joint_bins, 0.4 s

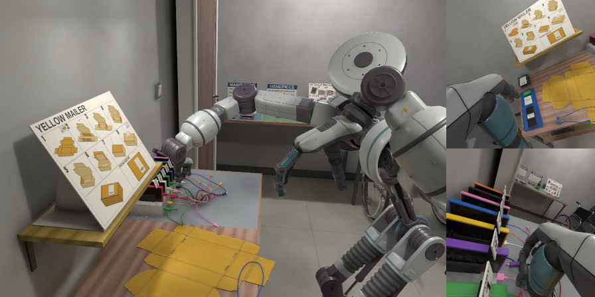R joints 125 40 -119 82 -98 103 -15, 774 -400 90, 7 -11 -99, -54 -84 5, 0, tips 23 51 132, 30 63 135, 9 57 77. L joints 25 82 50 131 92 -101 35, 458 449 479, 0 0 -100, -100 0 0, 119, tips 21 14 152, 30 -130 154, 6 -130 154. Torso joints 423. Base. Camera 730 1137 825, -9 -93 -35, -100 9 2

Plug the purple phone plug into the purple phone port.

126 122 127 120 131 136 137 0 128 128 128 128 128 128 128 128 128 128 128 128 128 128 128 128 255 128 128 128 128 128 128 128 128 128 128 128 128 128
